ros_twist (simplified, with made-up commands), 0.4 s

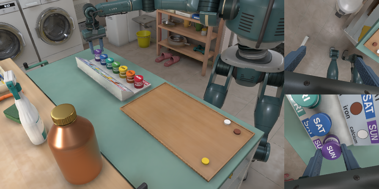R 214 -754 68, -1 -1 -100, 85 -53 0, 42. L 446 242 235, 0 0 -100, 0 -100 0, 110. Base. Camera 1046 -31 596, -69 -38 -62, -45 89 -5

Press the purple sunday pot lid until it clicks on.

right_twist: {linear: {x: 0.000, y: 0.000, z: -0.009}, angular: {x: 0.00, y: 0.00, z: 0.00}}
right_gripper: {position: 0.040}
left_twist: {linear: {x: 0.000, y: 0.000, z: 0.000}, angular: {x: 0.00, y: 0.00, z: 0.00}}
left_gripper: {position: 0.110}
cmd_vel: {linear: {x: 0.000, y: 0.000}, angular: {z: 0.000}}
